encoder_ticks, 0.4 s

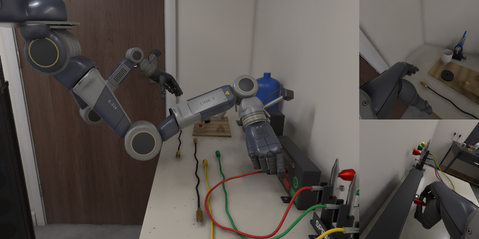R joints 22 46 -13 64 -32 -101 102, 556 -477 843, 28 -16 -95, -46 -89 1, 0, tips 17 37 105, 18 59 107, 7 45 63, -10 43 56, -22 42 51. L joints 7 27 -1 108 8 -90 35, 549 200 918, 22 -42 -88, -88 -47 0, 96, tips 15 12 123, 21 -106 124, 4 -106 125, -13 -107 122, -28 -104 102. Torso joints 523. Base. Camera 80 -946 1179, 39 87 -29, 91 -40 0
2304,2566,1904,2779,1680,904,3212,0,17,37,105,18,59,107,7,45,63,-10,43,56,-22,42,51,2128,2359,2039,3273,2137,1022,2443,96,15,12,123,21,-106,124,4,-106,125,-13,-107,122,-28,-104,102,523,0,0,2048

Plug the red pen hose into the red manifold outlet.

2304,2574,1905,2766,1682,915,3211,0,22,63,86,25,32,85,7,45,63,-10,43,55,-21,41,51,2128,2361,2038,3270,2137,1023,2443,96,15,12,123,21,-106,124,4,-106,125,-13,-107,122,-28,-104,102,522,0,0,2048
